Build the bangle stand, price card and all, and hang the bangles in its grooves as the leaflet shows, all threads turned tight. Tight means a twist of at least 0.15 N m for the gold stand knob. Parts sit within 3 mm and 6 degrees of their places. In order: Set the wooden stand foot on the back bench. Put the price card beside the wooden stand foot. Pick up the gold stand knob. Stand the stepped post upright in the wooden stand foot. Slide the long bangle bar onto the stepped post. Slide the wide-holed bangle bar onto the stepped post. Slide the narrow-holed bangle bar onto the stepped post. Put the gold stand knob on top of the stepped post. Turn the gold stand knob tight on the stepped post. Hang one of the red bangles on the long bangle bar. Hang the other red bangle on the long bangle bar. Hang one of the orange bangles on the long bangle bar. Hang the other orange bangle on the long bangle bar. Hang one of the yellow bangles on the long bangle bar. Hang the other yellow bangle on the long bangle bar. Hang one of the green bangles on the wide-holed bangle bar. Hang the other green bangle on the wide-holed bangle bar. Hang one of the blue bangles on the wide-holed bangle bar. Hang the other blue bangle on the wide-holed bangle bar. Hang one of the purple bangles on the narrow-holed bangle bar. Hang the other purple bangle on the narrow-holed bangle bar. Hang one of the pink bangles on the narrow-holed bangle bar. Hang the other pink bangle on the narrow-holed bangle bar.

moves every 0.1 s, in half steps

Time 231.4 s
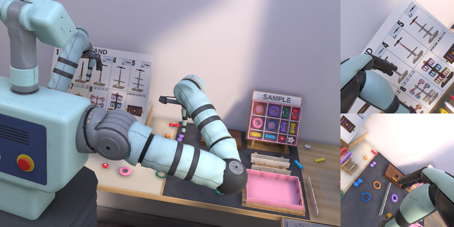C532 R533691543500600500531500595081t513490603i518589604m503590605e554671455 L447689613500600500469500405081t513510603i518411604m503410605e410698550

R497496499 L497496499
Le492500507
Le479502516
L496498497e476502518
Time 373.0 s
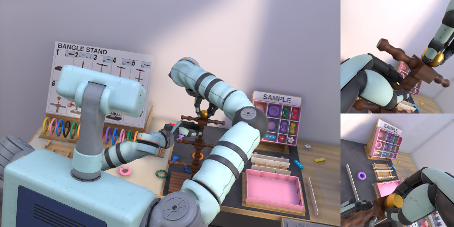C532 R546684548500600500592500540018t510523604i515554605m503554605e564643473 L545702547599511502502501400007t513471604i519452605m504451605e436730517

R498496499500542500500
R498496499500542500500
R499496496500542500500
R499496496500538500500
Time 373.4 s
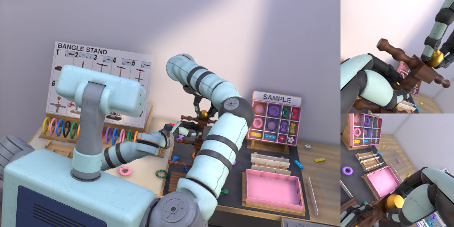C532 R546684548500600500600500509018t507523604i515554605m503554605e555639476 L545702547599510502502501400007t513471604i519452605m504451605e436730517

R498496499500524500500
Rt510535483i501477490
R499496496
Rt511535483i499479491
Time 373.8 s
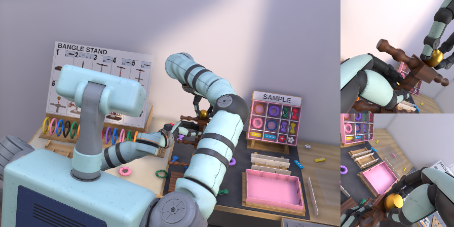C532 R546684547500600500600500502017t508524604i522552605m504554605e552638477 L545702548599511503503501400007t513471604i519452605m504451605e436730517

Rt508528489i496485494m500490496
Rt502509498i496494498m500497499
Rt500499500i498501500m500501500
Rt500498500i499501500m500502500
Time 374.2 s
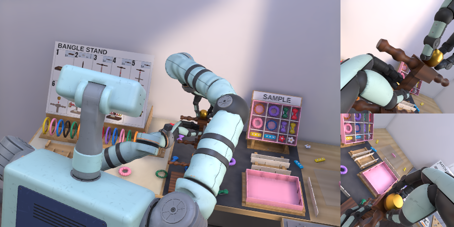C532 R546684548500600500600500502020t506522604i521554605m504555605e552638477 L545702547599511503503501400007t513471604i519452605m504451605e436730517

Rt501499500i499502500m500503500
Rt501499500i499503500m500503500
Rt502495500i500506500m500506500
Rt505493500i499507500m500506500
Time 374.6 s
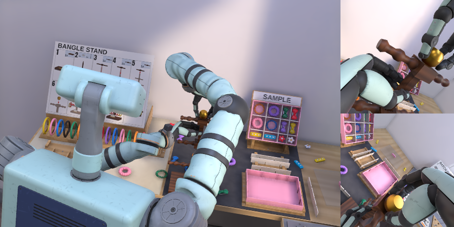C532 R546684548500600500600500502029t507518604i520558605m503560605e552638477 L545702547599511503502501400007t513471604i519452605m504451605e436730517

Rt505495500i498505500m500504500
Rt504499500
hold
Ri499501500
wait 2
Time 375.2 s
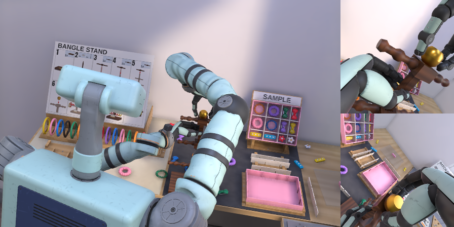C532 R546684548500600500600500502035t512515604i518562605m503563605e552638477 L545702547599511503502501400007t513471604i519452605m504451605e436730517

R500496498500460500500
R498496499500420500500
R499496496500408500500
R501496496500406500500e585562469
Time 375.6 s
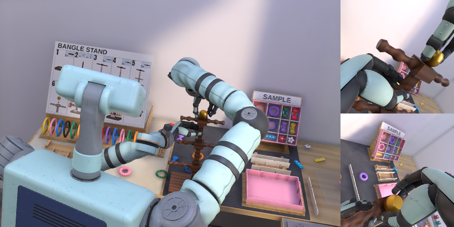C532 R546684548500600500588500548035t512515604i518563605m503563605e565643472 L545702547599511503502501400007t513471604i519452605m504451605e436730517

R499496496500404502500 Le500496500
R500498498500404502500
R499496496500406502500
R497498497500406502500
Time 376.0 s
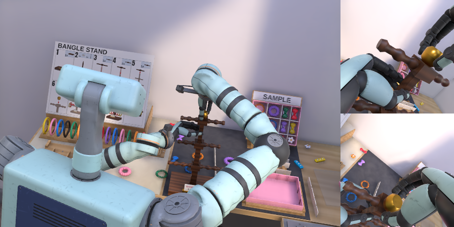C532 R546684547500600499525501597035t512515604i518563605m503563605e579656465 L545702547599511503502501400007t513471604i519452605m504451605e436730517

R498496499500404502500
R500498498500412502500
R500498498502446501500
R498498499502482501500
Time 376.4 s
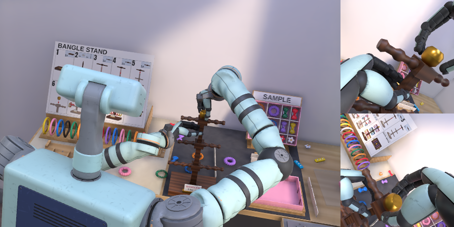C532 R546684547500600500474500597035t512515604i518563605m503563605e583665463 L545702547599511503502501400007t513471604i519452605m504451605e436730517

hold
hold
Rt501502500i500498500m500497500
Rt501505500i500496500m500495500
Rm500495500
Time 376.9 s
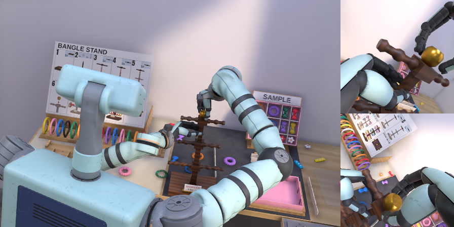C532 R546684547500600500474500597031t513517604i518561605m503560605e583665462 L545702547599511503502501400007t513471604i519452605m504451605e436730517

Ri500496500m500495500
R498496499t500503500i500496500m500495500
Rt500498500i500496500m500495500
Ri500496500m500495500
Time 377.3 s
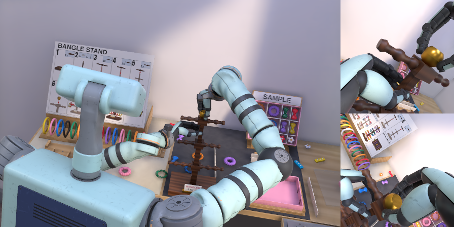C532 R546684547500600500474500597024t513519604i518557605m503554605e583665463 L545702547599511503502501400007t513471604i519452605m504451605e436730517

Rt500501500i500501500m500499500
Rt501514497i500493498m500496498
Rt502524493i499487495m500493496
R498496499500502500500i499486495
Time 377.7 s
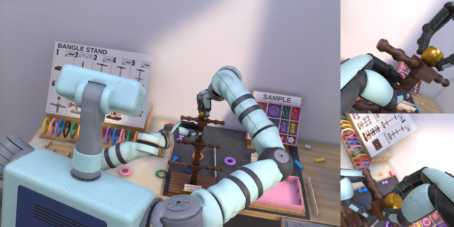C532 R546684547500600500474500597020t513521604i518555605m503553605e583665463 L545702547599511503502501400007t513471604i519452605m504451605e436730517

R498496499500518500500t502524492i499485494m501492496
R498496499500534498500
R498496499500542498500
R498496499500544500500i500486496
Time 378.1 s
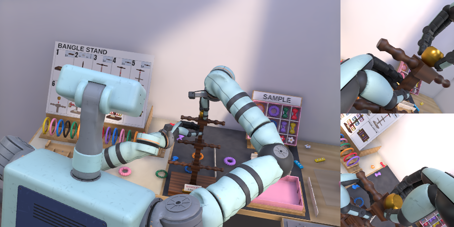C532 R546684547500600500496500600019t511522604i518554604m504552605e582662462 L545702547599511502502501400007t513471604i519452605m504451605e436730517

R498496499500544500500
R498496499500544500500
R498496499500542500500t508526491i498486495m500491497
R498496499500542500500t509529488i498484493m500490495
